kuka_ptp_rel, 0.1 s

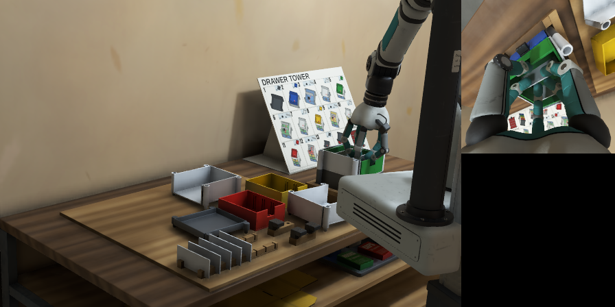R joints 16 35 97 9 41 -46, 632 -139 922, 13 6 -99, 91 40 15, 28, tips 0 -28 144, 18 -6 143, 11 15 143, -11 15 143, -20 -7 143. Torso joints 685. Base. Camera -932 890 1447, 89 -37 -28, -37 -93 5

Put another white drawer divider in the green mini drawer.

PTP_REL {A1 0.02, A2 -0.18, A3 0.06, A4 -0.01, A5 0.11, A6 0.00}
GRIP(12.1)
SET_thumb({thumb_x 0.0, thumb_y 1.3, thumb_z -0.2})
